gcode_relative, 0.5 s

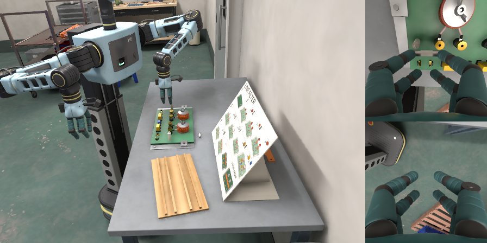R 240 -442 199, 0 0 -100, 54 -84 0, 24, tips 19 -20 131, 19 20 131, -19 20 131, -19 -20 131. L 284 71 96, 1 2 -100, 48 -88 -1, 33, tips 19 25 131, 19 -24 131, -19 -15 129, -19 15 129. Base. Camera 966 -953 713, -43 74 -53, 88 47 -6

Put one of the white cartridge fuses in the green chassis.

T1 G91 G1 X0.2 Y-0.2 Z-0.1 A0.0 B0.0 C0.0 S23.5
T2 G91 G1 X-29.6 Y-14.0 Z-48.2 A-0.3 B0.2 C-0.6 S18.7
